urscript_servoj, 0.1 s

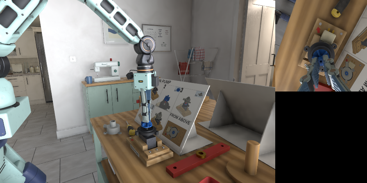R joints 25 41 16 93 -14 49 45, 552 -126 148, 0 0 -100, 74 67 0, 12. Torso joints 369. Base. Camera 287 -657 374, 39 90 -20, 91 -40 -4
servoj([0.4381, 0.7120, 0.2848, 1.6194, -0.2500, 0.8480, 0.7845])
rq_move(234)
set_torso([0.369])
set_base([0.000, 0.000, 0.0000])

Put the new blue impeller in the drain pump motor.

servoj([0.4365, 0.7194, 0.2825, 1.6193, -0.2514, 0.8413, 0.7853])
rq_move(254)
